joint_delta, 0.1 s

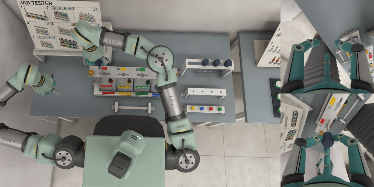R joints 111 -12 -89 67 -108 115 41, 450 159 400, 0 0 -100, -100 -1 0, 28, tips 0 -21 146, 20 11 146, -19 10 146. L joints 114 82 -104 129 -120 117 7, 330 393 300, 0 -1 -100, 100 -2 0, 47, tips 0 31 147, 27 -16 147, -27 -16 147. Torso joints 418. Base. Camera 80 -44 1283, 24 0 -97, 3 -100 0

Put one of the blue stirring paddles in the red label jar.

R492502498507497493508485t500516493i479488489m521488489 L500500500500500500500501i500500500m500500500 B500500500
